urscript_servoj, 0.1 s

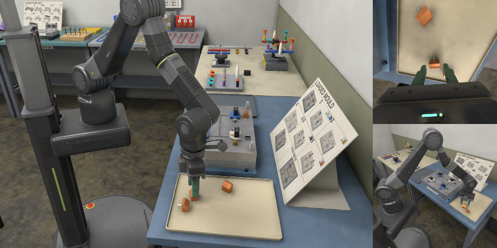R joints 56 55 77 0 48 -52, 318 -503 50, 0 0 -100, -8 -100 0, 44. Torso joints 505. Base. Camera 104 -1207 687, 23 84 -49, 96 -28 -2
servoj([0.9822, 0.9631, 1.3353, 0.0028, 0.8417, -0.9011])
rq_move(154)
set_torso([0.505])
set_base([0.000, 0.000, 0.0000])

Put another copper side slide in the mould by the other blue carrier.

servoj([0.9834, 0.9850, 1.3354, 0.0030, 0.8203, -0.9023])
set_base([0.000, 0.000, 0.0001])
